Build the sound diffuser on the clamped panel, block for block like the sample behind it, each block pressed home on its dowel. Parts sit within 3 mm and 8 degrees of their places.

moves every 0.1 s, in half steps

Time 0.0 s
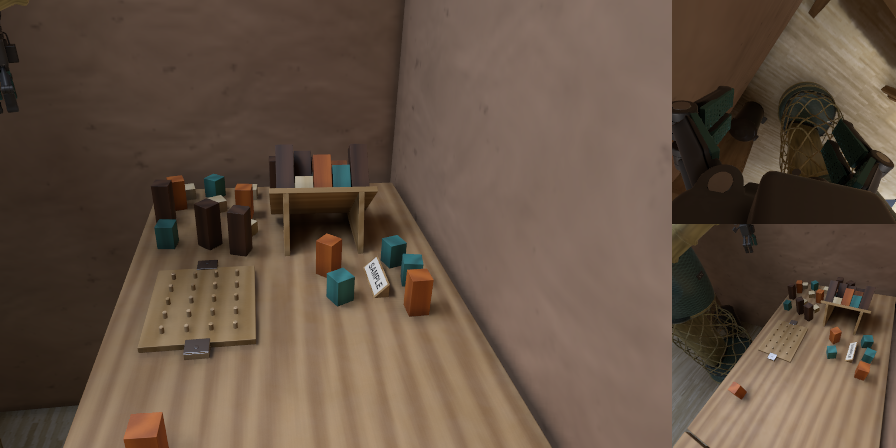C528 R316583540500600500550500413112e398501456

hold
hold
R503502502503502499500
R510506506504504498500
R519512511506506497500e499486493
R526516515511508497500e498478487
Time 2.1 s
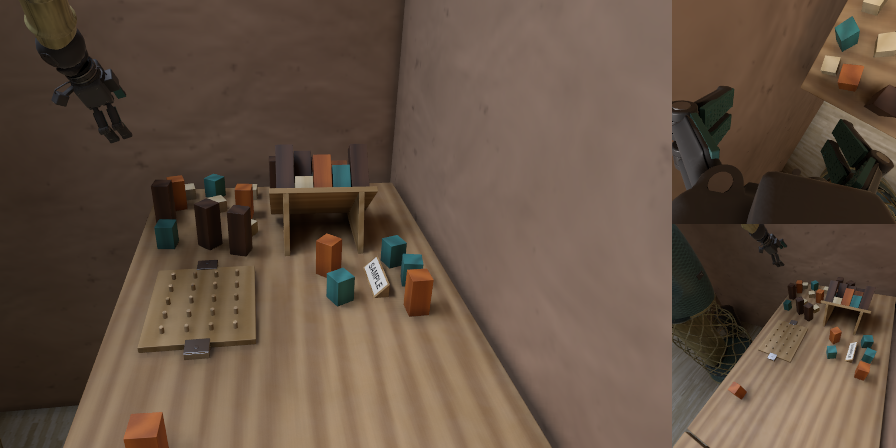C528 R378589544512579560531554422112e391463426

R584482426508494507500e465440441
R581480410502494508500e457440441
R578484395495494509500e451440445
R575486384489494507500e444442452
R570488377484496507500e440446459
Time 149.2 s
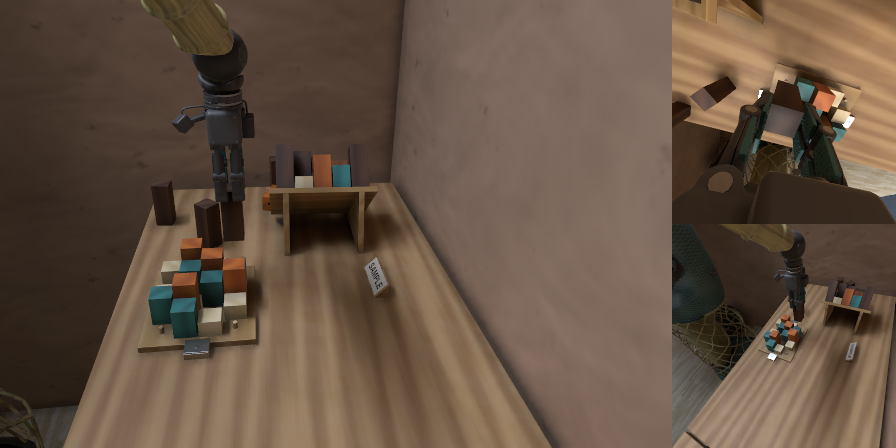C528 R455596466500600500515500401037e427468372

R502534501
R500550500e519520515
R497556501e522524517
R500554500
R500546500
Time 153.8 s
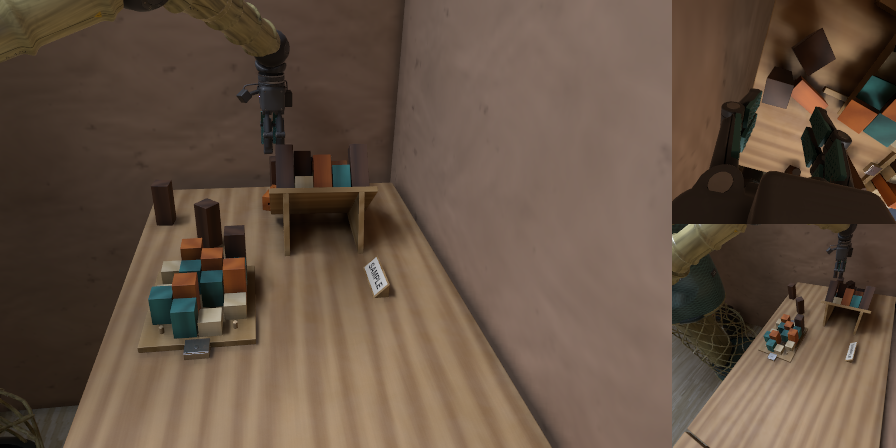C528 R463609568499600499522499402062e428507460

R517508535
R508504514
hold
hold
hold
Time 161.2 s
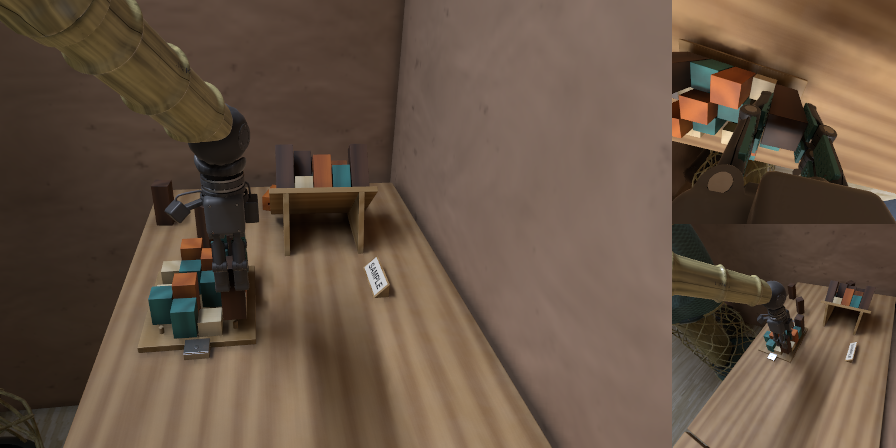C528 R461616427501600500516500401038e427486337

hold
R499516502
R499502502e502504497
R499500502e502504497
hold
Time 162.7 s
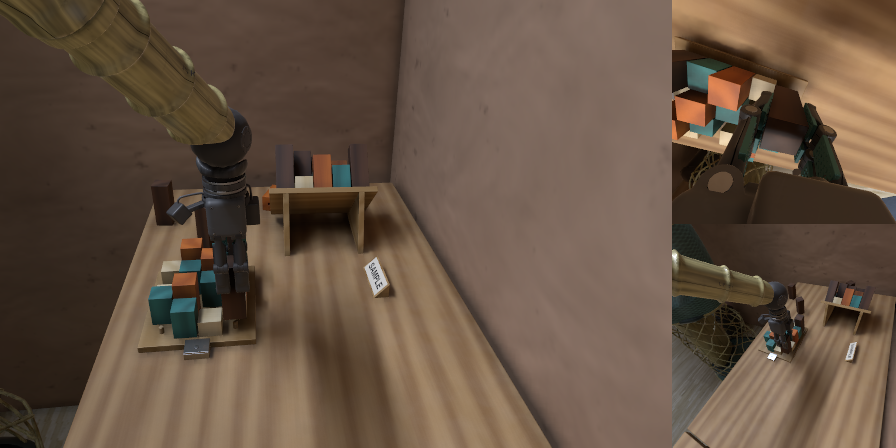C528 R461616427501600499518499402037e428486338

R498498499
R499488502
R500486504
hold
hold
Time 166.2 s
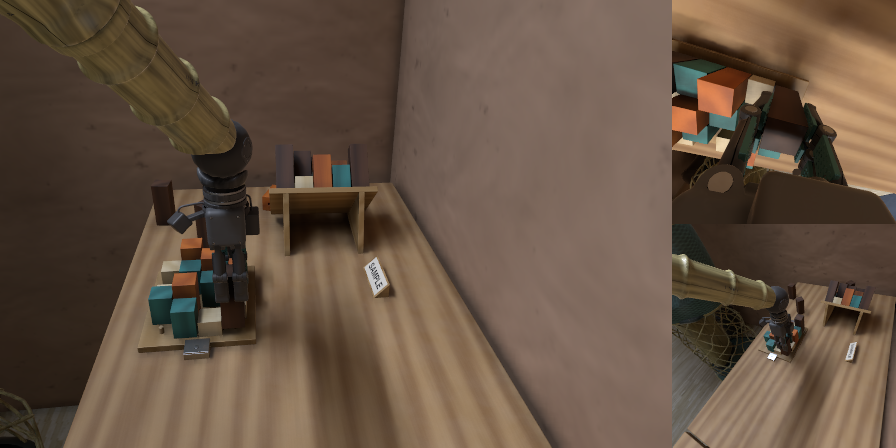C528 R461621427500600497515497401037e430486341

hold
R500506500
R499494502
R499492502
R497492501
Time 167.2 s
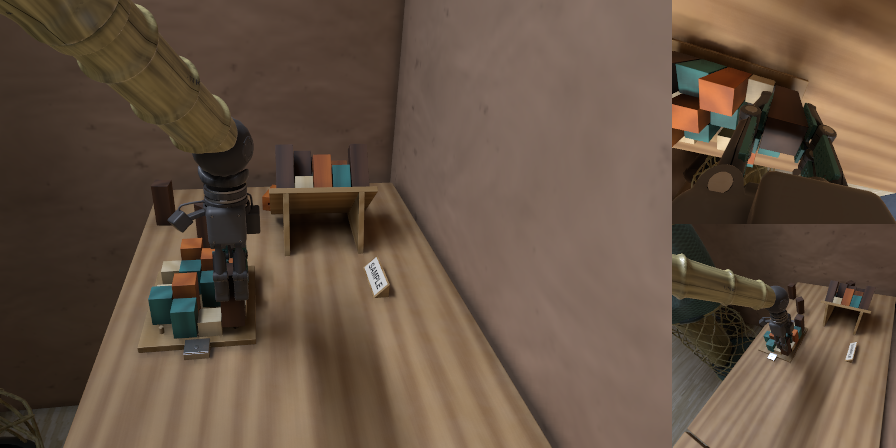C528 R461620426499600498514498401037e429486340

R500512500e505510503
R500516500e507508504
R500518500e508506507
R500520500e508508507
hold
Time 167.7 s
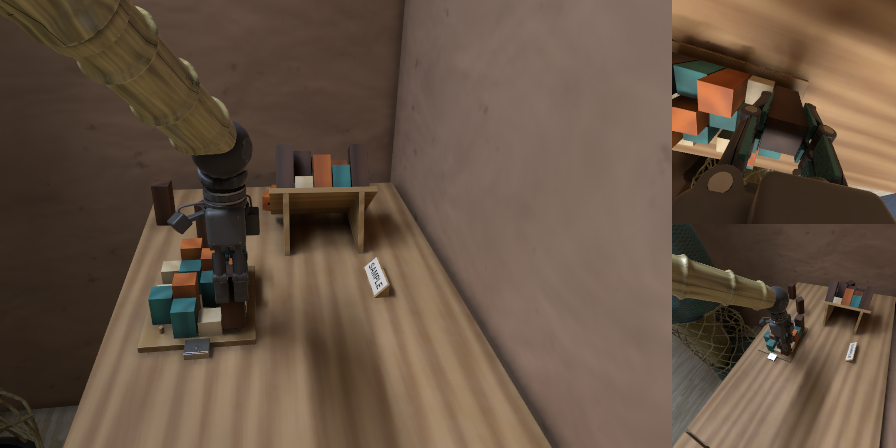C528 R461621427500600497514497401037e430486341

hold
hold
R500506500
R499494502
R499490502
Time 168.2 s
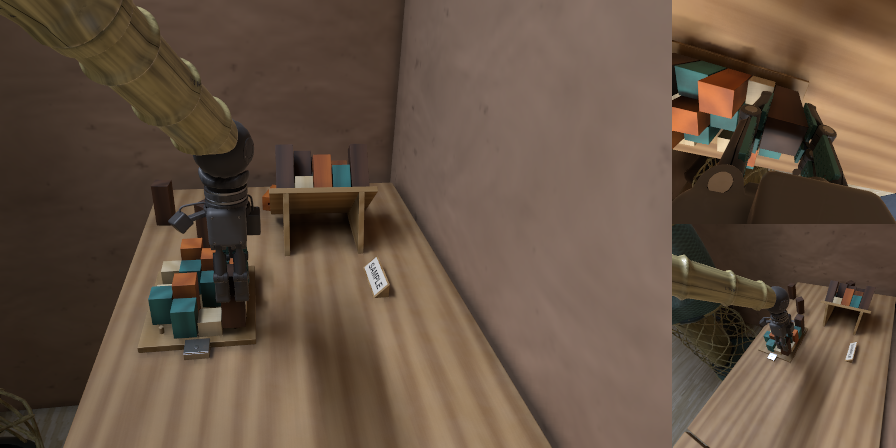C528 R461621427500600498514498401037e430486341

hold
hold
hold
R501500498
hold
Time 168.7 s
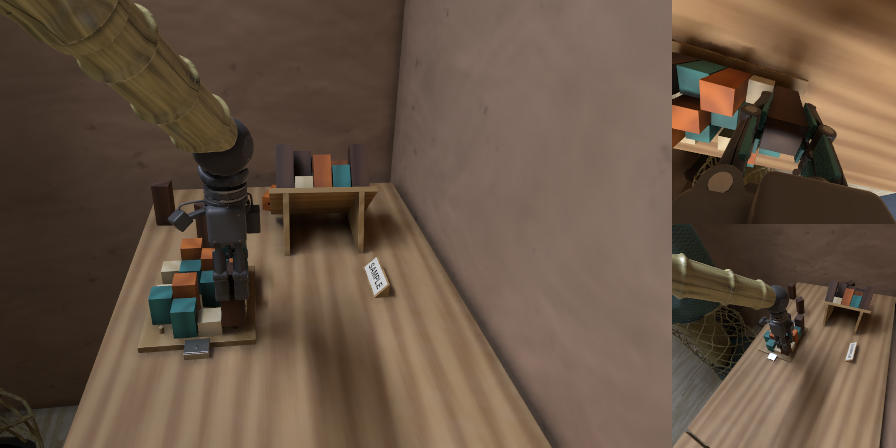C528 R461620426500600498514498401037e429486340

R498498499
hold
hold
R500500500
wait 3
R500502500
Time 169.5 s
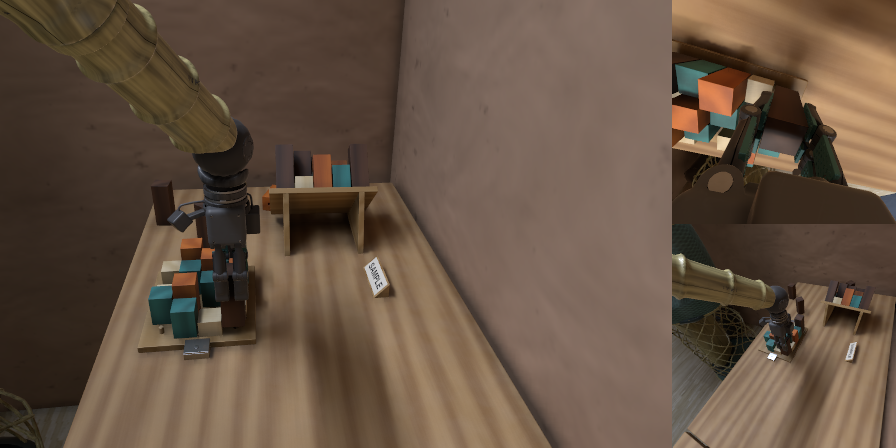C528 R461620426500600498514498401037e429486340

R500510500
R499518502e509510505
R499520502e510512506
R498522499e510510510
R500518500e508508507
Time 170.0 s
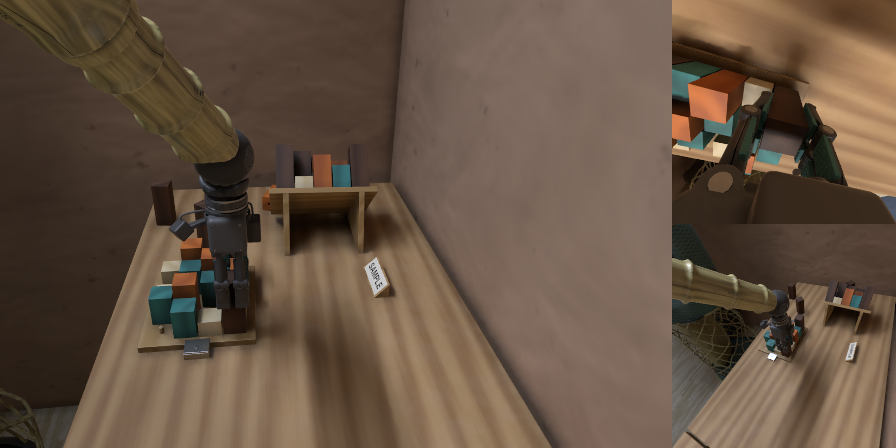C528 R461624426500600498514498401037e431488342

R498518499e508508507
R500520500e508510507
hold
R498508499
R498496499
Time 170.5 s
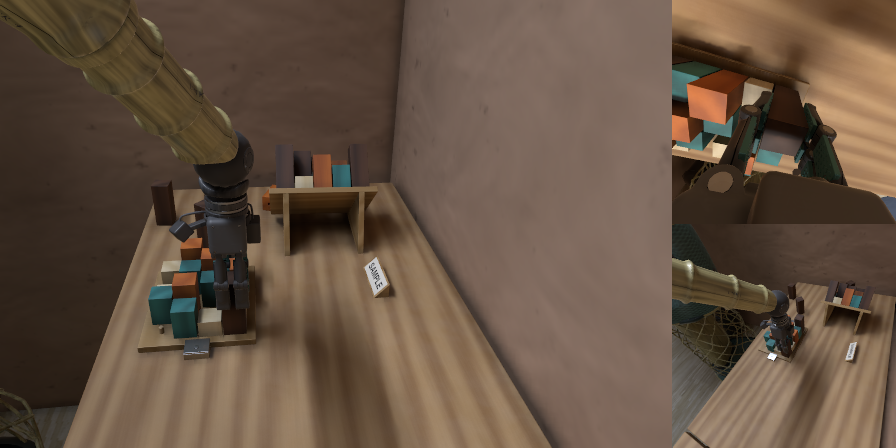C528 R461624426500600498514498401037e431488342

R498492499
hold
R500492500
hold
R500492500500500500513
hold
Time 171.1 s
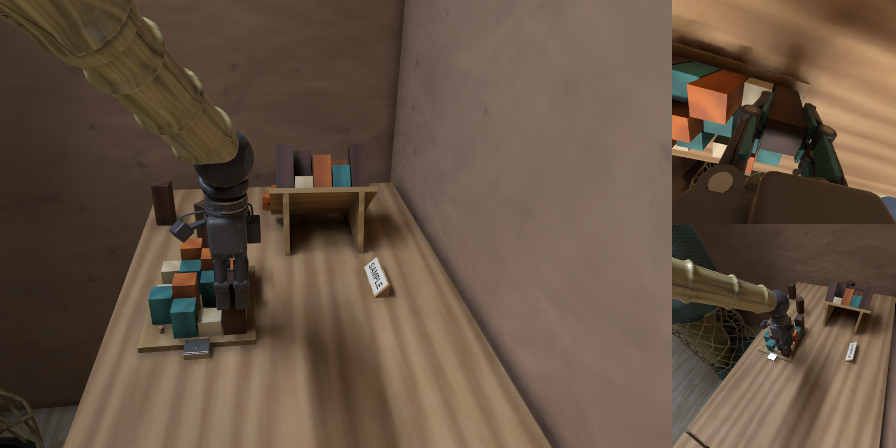C528 R461624426500600498514498401042e431487342

hold
hold
R499496502
R499474502e491494488
R498450503500500500512e481484480
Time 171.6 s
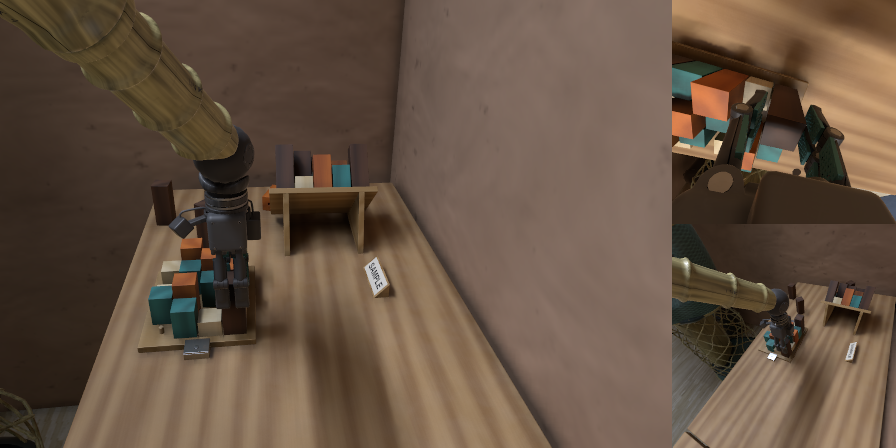C528 R461621426500600498514498401050e430487340

R494438506e478478483
R490440513e479476493
R478448538500502500500e487470518
R462458566500506500500e500466548
R453474586500508500500e509464577
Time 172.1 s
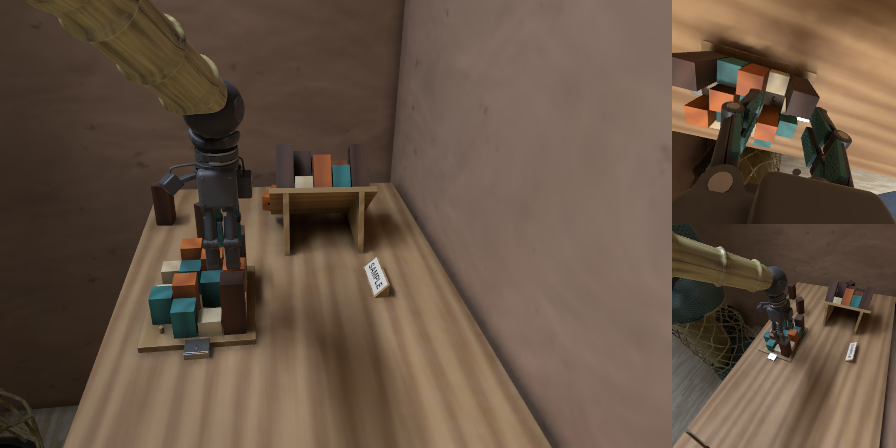C528 R456607434500600498512498401062e426479343

R449490598499510502500e516468594
R452500601499510502500e518476602
R458502603502510501500e517480604
R462502603503512499500e513482606
R467502606503514499500e510488607
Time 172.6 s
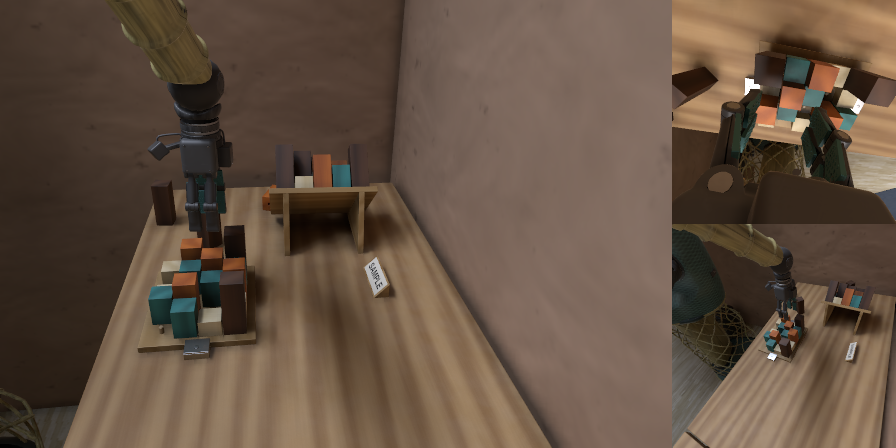C528 R445605461500600497502497400062e429471371

R474504607502514501500e509494606
R479504610503514502500e505500604
R488504610503514502500e504504601
R495502610503514499500e504510599
R501502611503514499500e503516596
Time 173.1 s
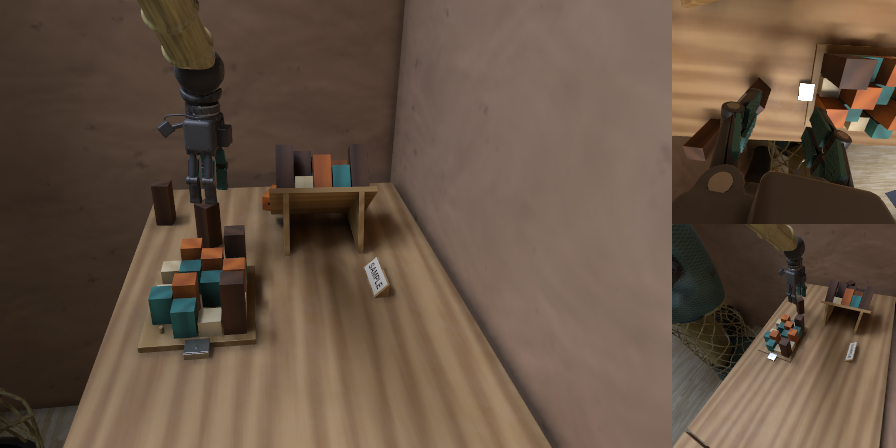C528 R440606490499600498489498401062e430471399

R508502611503514499500e501520591
R518502609503514499500e502526589
R526502607503514499500e503530584
R533504604503514499500e502534582
R538504602503514499500e501540579
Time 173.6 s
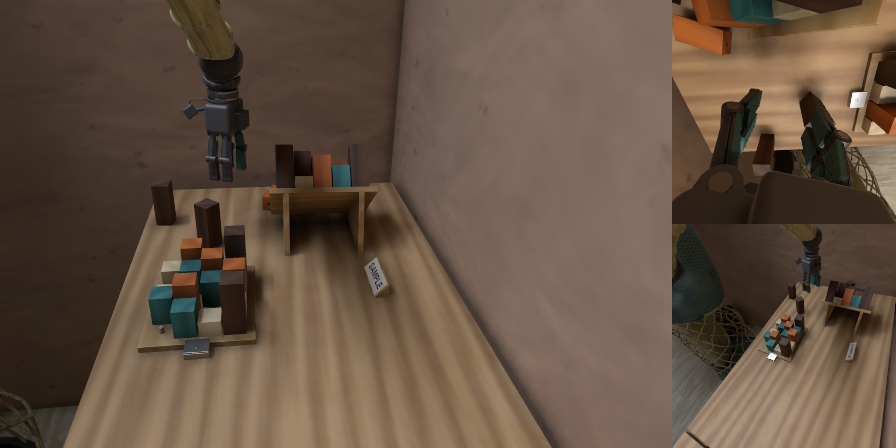C528 R445607519499600499476499403062e431478424

R546502602503514499500e500544576
R553502597501514498500e500548573
R559502594501514498500e501552572
R563504591503512499500e502558570
R568504587504512498500e500562569
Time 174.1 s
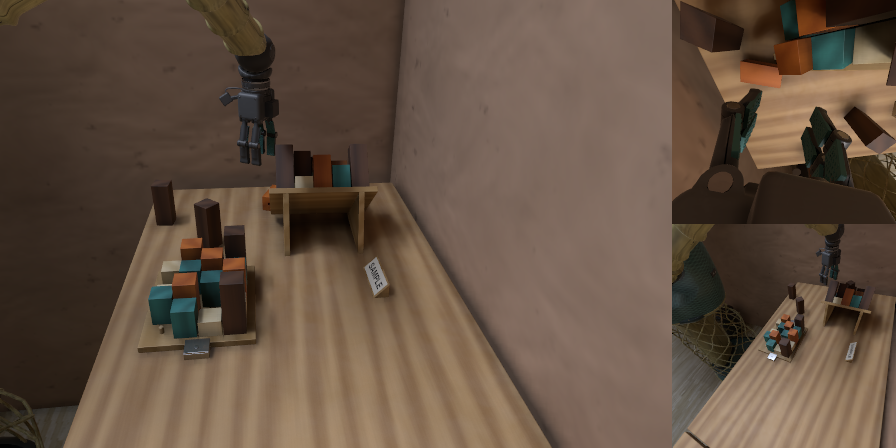C528 R458607545499600499464499407062e431492444

R571504582502512497500e497568570
R576504580501510498500e494576570
R575506575501510498500e492582571
R563510559
R545510537
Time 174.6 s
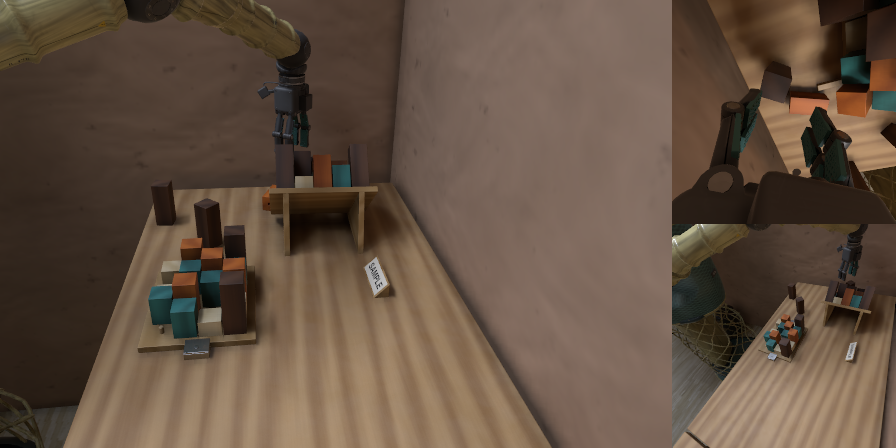C528 R476609566499600499456499410062e429513463

R525504517
hold
hold
hold
hold
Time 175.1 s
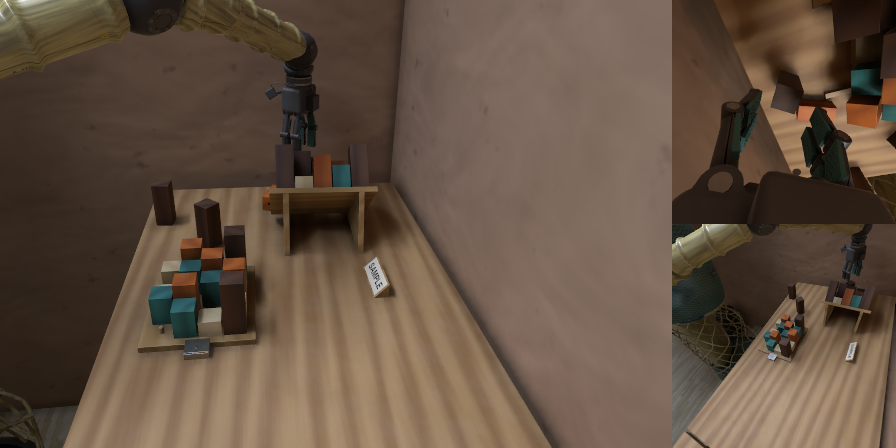C528 R479610568500600500456500410062e428516465

R500500500
R502510501
R504528500500502500500
R505542499
R504544498
R501532498501500498486
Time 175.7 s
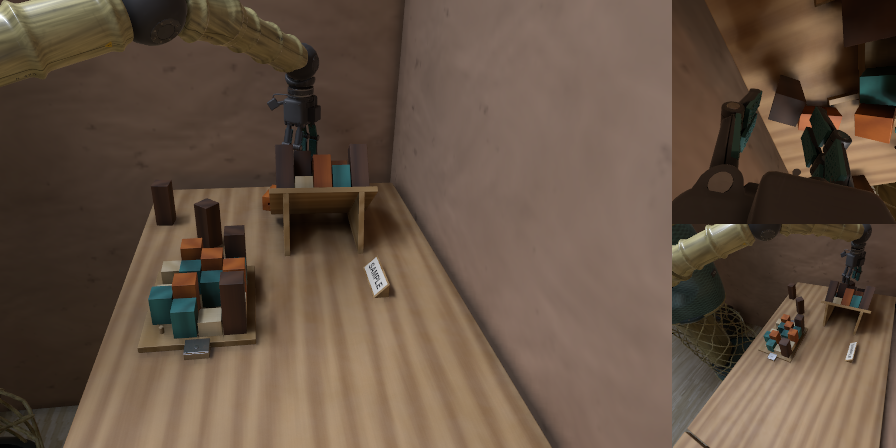C528 R480616568500600500455500411062e429521466

R498520499
R500510500500500500500
R500504500
hold
R500500500500500500460
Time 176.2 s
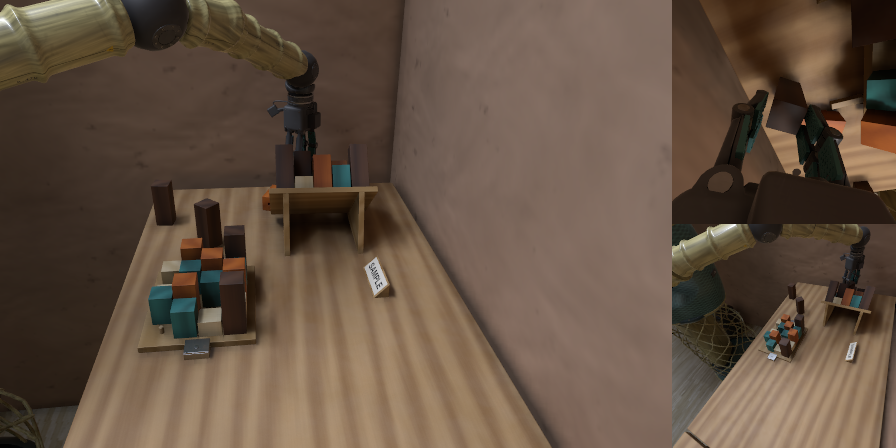C528 R480621568500600500455500411048e429522467

R500498500500500500460
R500500500500500500462
hold
R498494499
R498470499e503486490
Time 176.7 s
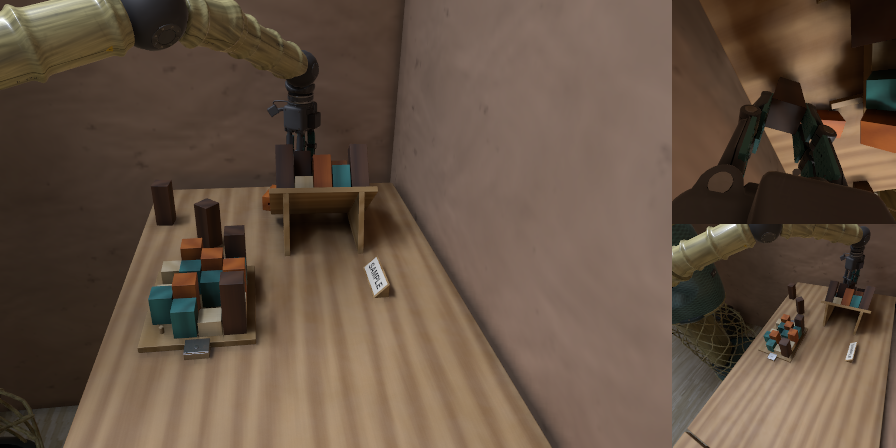C528 R480620567500600500455500411037e429522467

R500438500
R500410500
R496394500
R485392489e493432473
R475402472500498500500e498422455
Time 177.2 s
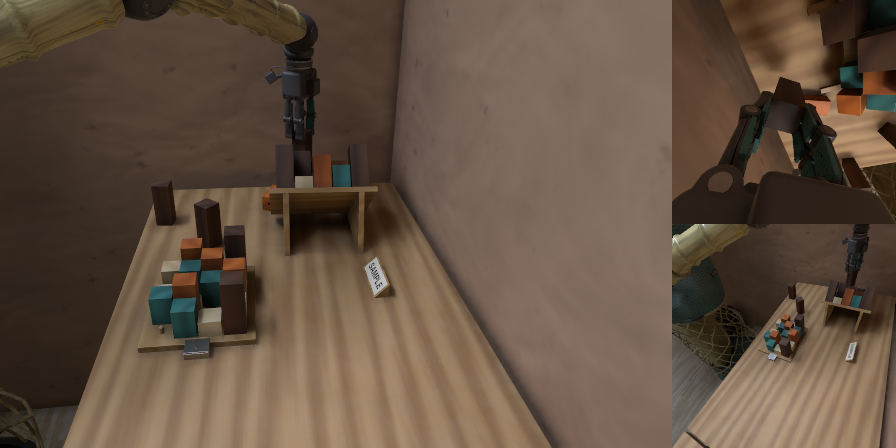C528 R479597567500600500455500411037e427508462

R457426446500496500500e502410432
R440452427499492502500e505410418
R433476416499488502500e507416412
R433492411499486502500e505428411
R438500407499486502500e504440412
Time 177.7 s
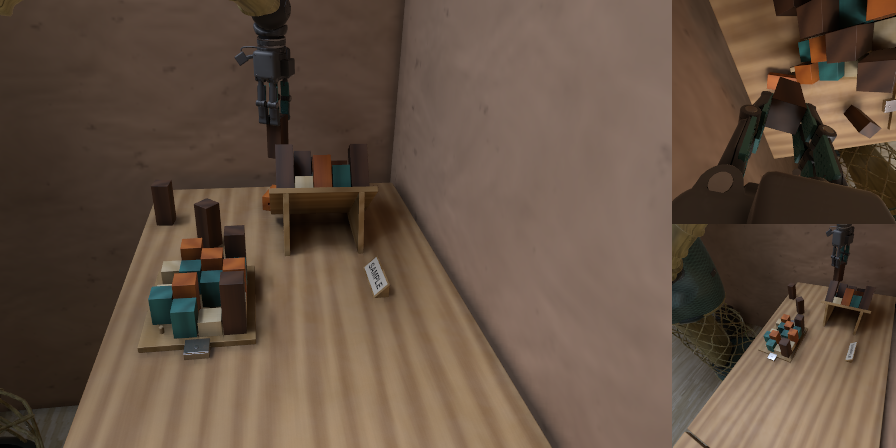C528 R466586550501600501462501408037e428485441

R441502402499486502500e502446411
R446502398499484502500e503452410
R449502395499484502500e501460409
R454502395499484502500e501466409
R459502394497484501500e501472406
